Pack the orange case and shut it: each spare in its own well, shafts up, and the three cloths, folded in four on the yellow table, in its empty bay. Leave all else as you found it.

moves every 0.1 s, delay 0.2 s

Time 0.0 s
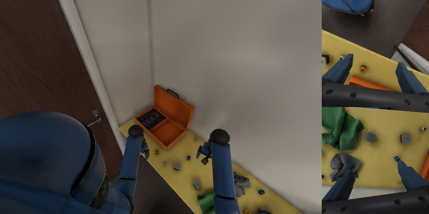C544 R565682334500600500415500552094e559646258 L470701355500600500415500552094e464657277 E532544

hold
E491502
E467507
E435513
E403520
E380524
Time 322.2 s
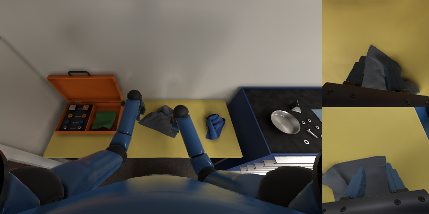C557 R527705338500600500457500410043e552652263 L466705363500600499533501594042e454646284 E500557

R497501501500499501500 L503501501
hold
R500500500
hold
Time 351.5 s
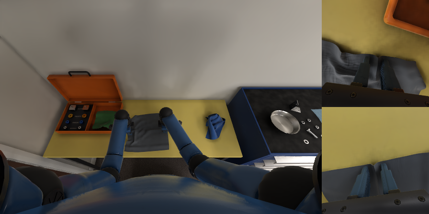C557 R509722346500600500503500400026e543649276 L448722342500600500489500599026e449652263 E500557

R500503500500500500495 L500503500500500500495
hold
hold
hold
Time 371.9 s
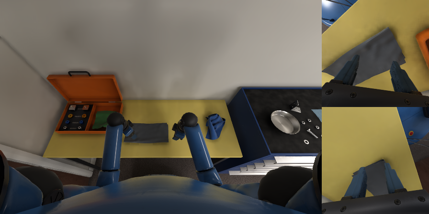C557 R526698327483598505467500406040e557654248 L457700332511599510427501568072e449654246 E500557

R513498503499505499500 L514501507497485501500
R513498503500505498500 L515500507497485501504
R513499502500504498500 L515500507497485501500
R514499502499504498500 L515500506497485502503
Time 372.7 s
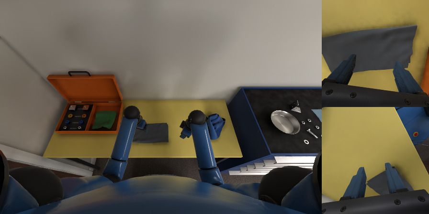C557 R538696330488599506454500411043e556654249 L470701338503600505404501528086e450653257 E500557

R512499503500504498500 L513500506498487501500
R511499502500504499500 L511500505498489501504
R508499501500503499500 L509500503498491501500
R505499501 L506499503499494500500
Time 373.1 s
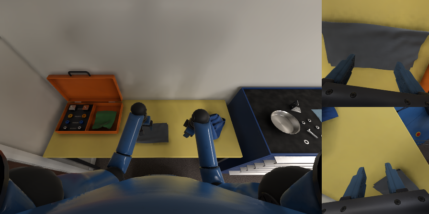C557 R544696331491599506449500414043e556654249 L476701341500600501400500507090e453652263 E500557

L503500501
L501500500500499500500
hold
hold
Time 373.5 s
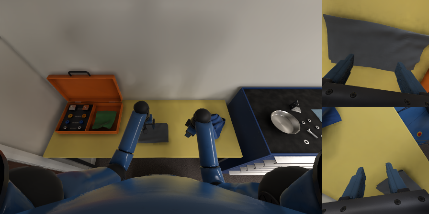C557 R545696331491599506447500415046e556654250 L478701342500600500400500499090e454652266 E500557

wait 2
L500507500
L500515499
R500500500499501500500 L500522498
L500525498
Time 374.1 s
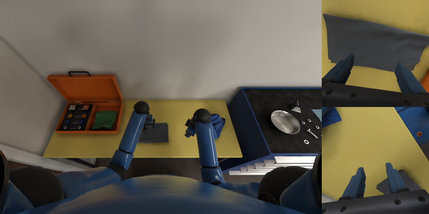C557 R545696331492599506447500415046e556654250 L478702342500600500400500499090e454652266 E500557

R500499500500500500500 L500524498
L500522499
L500518500
L500513500
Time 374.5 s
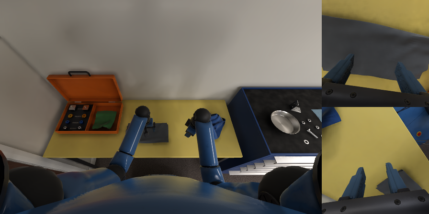C557 R545696331492600505446500416046e556654250 L478713341500600500400500499090e454652265 E500557

L499507500
hold
hold
hold
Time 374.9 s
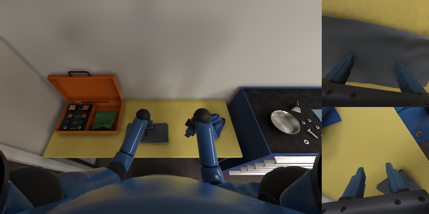C557 R545696331492600505447500415046e556654250 L478719341500600500400500499090e454652265 E500557

hold
L501503500
L501507500
L500508500
L500507500
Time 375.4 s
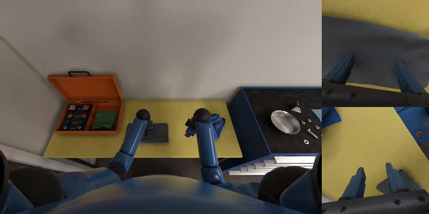C557 R545696331492600505447500415046e556654250 L478720341500600500400500499090e454652265 E500557

L500504500
hold
hold
hold
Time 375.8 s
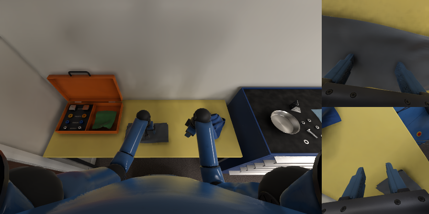C557 R545696332492600505447500415046e556654251 L478722342500600500400500499090e454652266 E500557

L499503499500500500492
hold
R500500500
hold
L500503500499500500494
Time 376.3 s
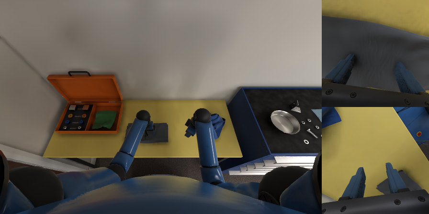C557 R545696331492600505447500415046e556654250 L478722341500600500400500499082e454652266 E500557

hold
hold
hold
L500503499500500500494
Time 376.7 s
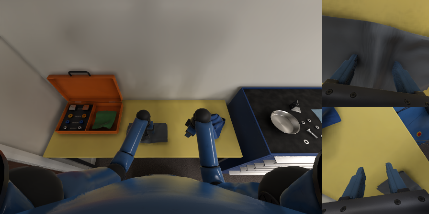C557 R545696331492600505447500415046e556654250 L478722342500600500400500499077e454652266 E500557

hold
hold
hold
L499503499500500500494
hold
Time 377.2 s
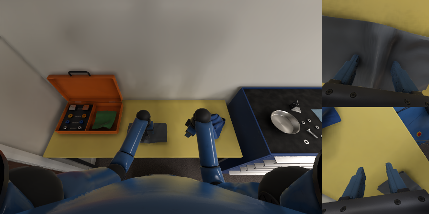C557 R545696331492600505447500415046e556654250 L478722342500600500400500499071e454652266 E500557

hold
hold
L500503499499500500494
hold
hold
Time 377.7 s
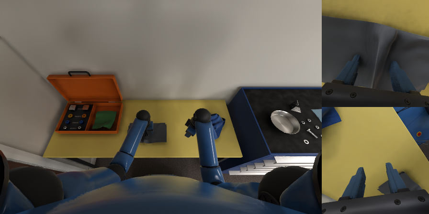C557 R545696331492600505447500415046e556654250 L478722342500600500400500499065e454652266 E500557

L500503499500500500500
L500503499500500500494
hold
hold
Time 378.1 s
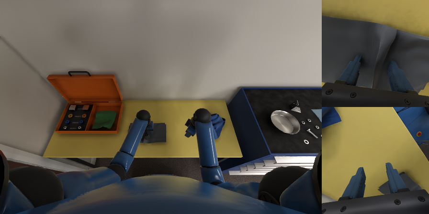C557 R545696331492600505447500415046e556654250 L478722342500600500400500499054e454652266 E500557

hold
L499503499500500500493
hold
hold
hold
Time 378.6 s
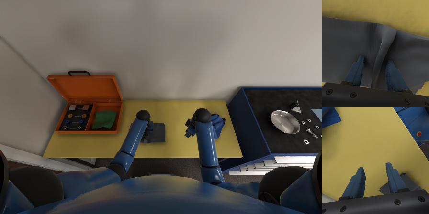C557 R545696331492600505447500415046e556654250 L478722341500600500400500499047e454652266 E500557

L500503499499500500494
hold
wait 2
L499503499500500500494
hold
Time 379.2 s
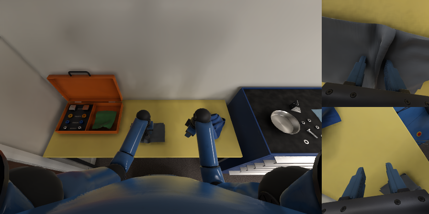C557 R545696331492600505447500415046e556654250 L478722341500600500400500499041e454652266 E500557

hold
hold
L500503499500500500494
hold
